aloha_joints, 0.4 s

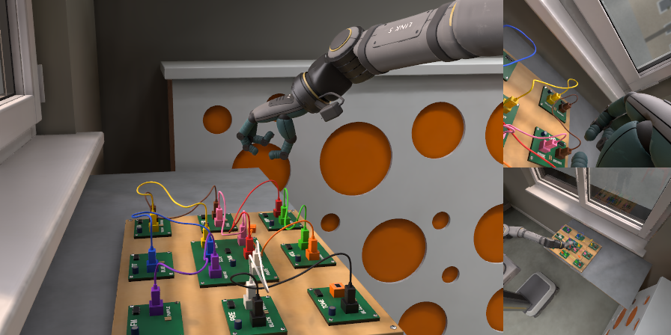R joints -9 77 -79 85 -64 -44 109, 557 -360 954, 10 -27 -96, 89 -42 21, 8, tips 15 25 90, 15 54 92, 5 37 62. Torso joints 583. Base. Camera 734 496 1133, -18 -96 -22, -98 18 -1
[-0.161, 1.339, -1.376, 1.477, -1.122, -0.763, 1.902, 0.10, 0.015, 0.025, 0.090, 0.015, 0.054, 0.092, 0.005, 0.037, 0.062, 0.583, 0.000, 0.000, 0.000]

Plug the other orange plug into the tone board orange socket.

[-0.037, 1.457, -1.375, 1.248, -1.175, -0.774, 1.713, 0.10, 0.015, 0.025, 0.090, 0.014, 0.054, 0.092, 0.005, 0.037, 0.062, 0.583, 0.000, 0.000, 0.000]
